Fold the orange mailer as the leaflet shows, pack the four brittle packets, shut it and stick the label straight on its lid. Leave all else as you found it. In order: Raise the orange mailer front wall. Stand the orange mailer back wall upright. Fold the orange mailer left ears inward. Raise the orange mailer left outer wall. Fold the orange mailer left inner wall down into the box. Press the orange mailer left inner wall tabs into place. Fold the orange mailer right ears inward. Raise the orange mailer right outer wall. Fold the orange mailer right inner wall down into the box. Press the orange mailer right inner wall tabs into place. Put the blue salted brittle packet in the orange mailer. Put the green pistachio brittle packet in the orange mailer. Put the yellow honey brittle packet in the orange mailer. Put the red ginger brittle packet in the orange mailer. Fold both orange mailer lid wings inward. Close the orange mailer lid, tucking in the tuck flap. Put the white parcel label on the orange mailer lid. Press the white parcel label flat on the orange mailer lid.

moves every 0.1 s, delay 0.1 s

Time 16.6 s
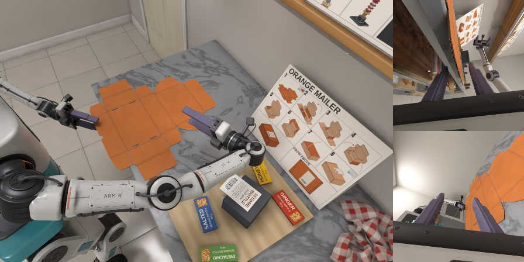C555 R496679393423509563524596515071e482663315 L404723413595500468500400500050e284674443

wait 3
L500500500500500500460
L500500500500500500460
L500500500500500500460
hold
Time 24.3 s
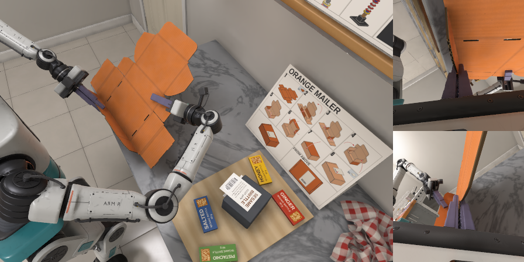C555 R463682415423522560552576538003e479672309 L412701416567559455573459555003e307617458

R497504500503498496500 L508508505489499515500e534489500
R497505500503498496500 L508509505489498515500e530497501
R496505500503498496500 L509510505489498515500e527505502
R497505501503498496500 L508510505490499514500e524510503
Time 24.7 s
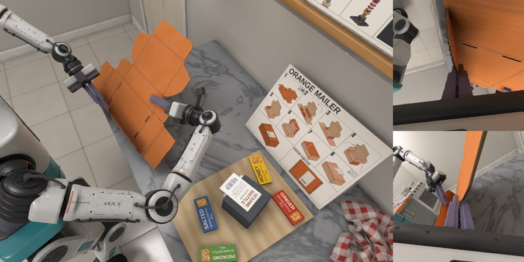C555 R463684415423524559556571543003e479673309 L415705419554564445578487561003e320615458

R502508504505499493500 L506506504494499508500e512511503
R507511507508499490500 L504503502499500501500
R509513508509500489500 L503501502502500498500
R509515507509500488500 L503501501502500498500e495507502
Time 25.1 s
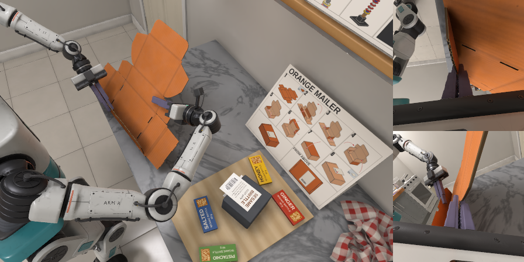C555 R465687418425527561563559551003e478673311 L417707420551565444578494562003e323618459

R509517507509500488500 L503501501501500498500e496508502
R508519507509500487500 L502502501501501497500e497508502
R506519506509501487500 L502502502501501497500e496508502
R505520504509501488500 L502503502501500498500e497509502
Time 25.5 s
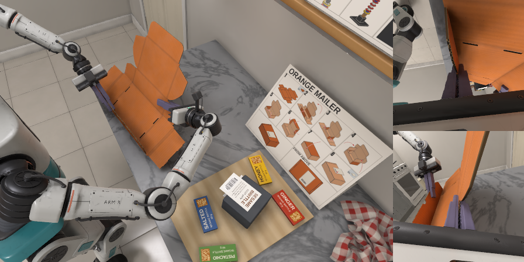C555 R468695420431531565572540557003e477676311 L418708421553565445578490562003e321621460

R505521504509500488500 L503503502501500498500e497509502
R505523504509500488500 L504504502501500497500e497510502
R503523503509500488500 L503504501501500497500e496511502
R502524502509500488500 L503505501501500497500e496510502
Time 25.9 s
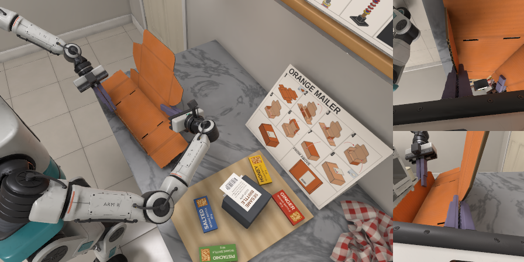C555 R470705422436533570577519561003e475680310 L420710422554565446578486562003e320625461

R501525501509500488500 L503505501501500497500e496511502
R500524501508500489500 L503506502501500498500e497512502
R500515501505500493500 L502503501501500498500e497508501
R500505500502500497500 Le499502500
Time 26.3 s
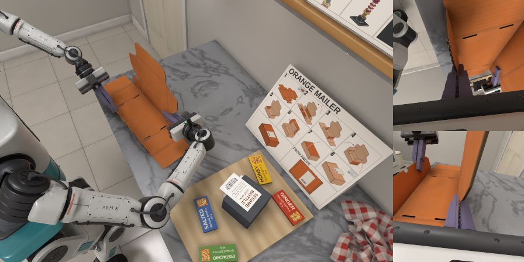C555 R471713422441534573578502563003e473683308 L420712422556564447577483561003e320628461

hold
L500500500
L500500500499500500540
L500500500499500500540
L500500499499500500540
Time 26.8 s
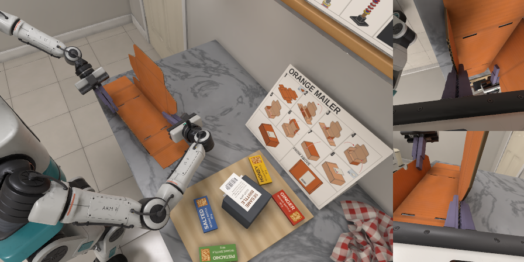C555 R471714422441534573578500562003e472684308 L421712423556564448577483561003e319628461

L500500499500500500540
L500500499500500500540
L500500500499500500540
L500500500499500500540
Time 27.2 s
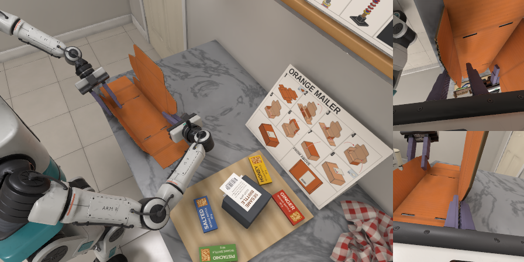C555 R471714422441534573578500562003e472684308 L421712422556564448577483561043e320628461

L500500501500500500540
L500500500500500500540
L500501500500500500540
L500501500500500500523
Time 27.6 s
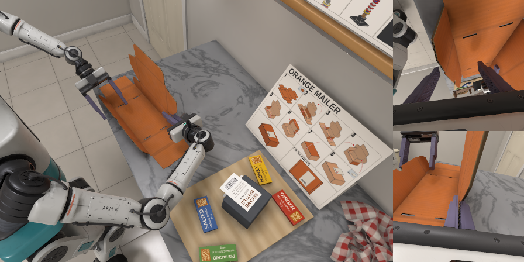C555 R471714422441534573578500562003e472684308 L421712422556564447577483561115e320629461

L500500500
L499500503499499500500
L493502517495496500500
L487503532491492500500
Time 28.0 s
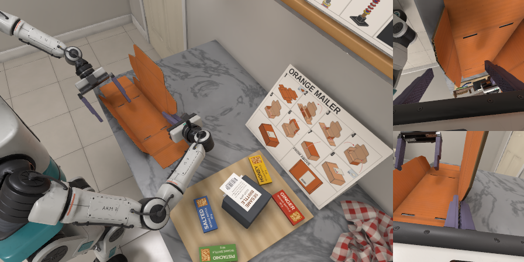C555 R471714422441534573578500562003e472684308 L420712424557563447576484563128e317631461

L484504539488491500500
L485504539488491500500
L486505538490489500500
L488504535493487500500
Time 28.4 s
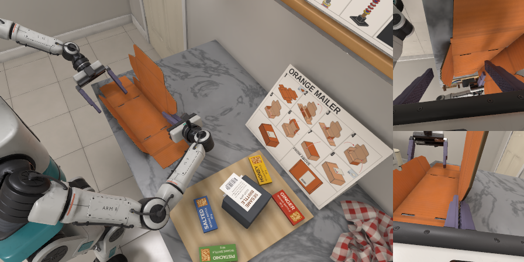C555 R471714422441534573578500562003e472684308 L413714441564554446567496574128e307639461

L491504529496486501500
L497503524500485501500
L510502523501488501500
L523500524501493501500
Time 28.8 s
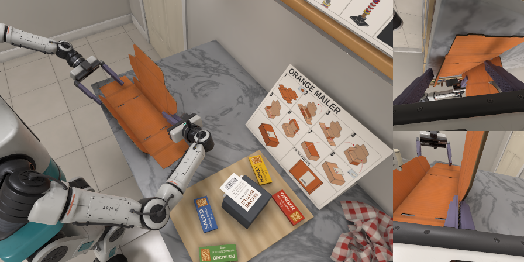C555 R471714422441534573578500562003e472684308 L411716453574553458549500587128e302640460

R499501500 L529501524
L527501521
L521499515500500500500
L513500508500502500500
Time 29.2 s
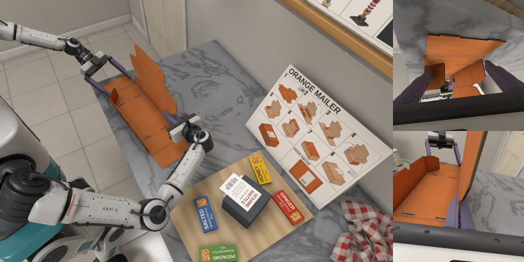C555 R471714422443534575579500561003e472684307 L422716462575553460547500588128e314642462

L508500499500508498500
L506500492499514498500
L503501488499517498500
L501500487499516498500
